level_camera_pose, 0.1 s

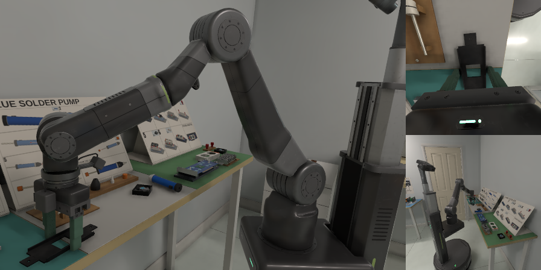R -268 346 523, 0 100 0, 89 0 -45, 68. Base. Camera 360, 2 20 98, 100 -8 0
R433587381500600500589500455068 B500500500

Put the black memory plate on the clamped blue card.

R433587381500600500589500455022
